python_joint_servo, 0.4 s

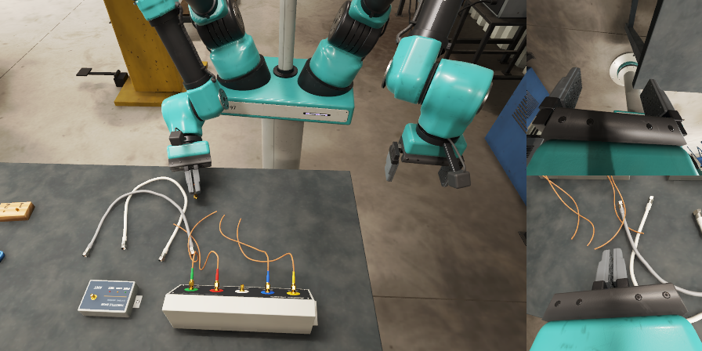R joints -8 41 134 2 -47 153, 582 -154 49, 79 29 -54, 37 -93 5, 3. L joints -2 26 112 -28 46 22, 566 314 149, 0 0 -100, 0 -100 0, 94. Camera 1048 82 633, -67 -10 -74, -14 99 -1
right.servo_j([-0.145, 0.708, 2.341, 0.043, -0.826, 2.663])
right.gripper.move(0.003)
left.servo_j([-0.027, 0.455, 1.958, -0.496, 0.802, 0.388])
left.gripper.move(0.094)

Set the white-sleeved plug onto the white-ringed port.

right.servo_j([-0.276, 0.671, 2.215, 0.501, -0.817, 2.269])
right.gripper.move(0.000)
